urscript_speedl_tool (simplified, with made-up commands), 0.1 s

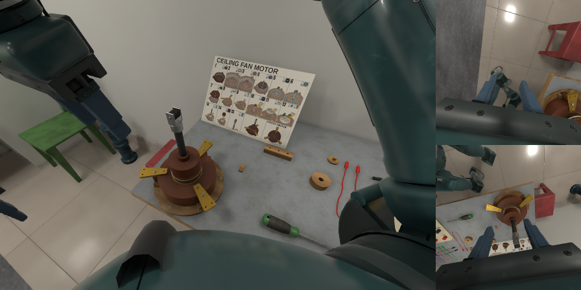R -164 144 185, 9 98 18, -89 0 45, 60. L -408 330 101, 0 100 0, 44 0 90, 46. Base. Head -18 46. Camera 512, 0 72 70, 100 0 0

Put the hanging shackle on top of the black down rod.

halt
